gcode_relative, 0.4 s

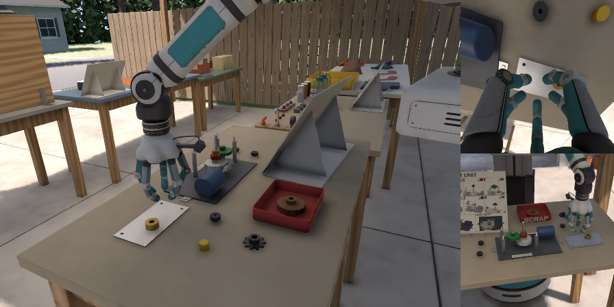R 614 373 74, 0 0 -100, 38 93 0, 43, tips 0 -29 146, 28 -9 146, 18 24 146, -17 24 146, -28 -9 146. Camera 44 775 438, 61 -70 -37, -76 -65 -3

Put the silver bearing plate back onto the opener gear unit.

G91 G1 X-12.5 Y47.0 Z-19.5 A0.1 B0.2 C0.4 S42.7
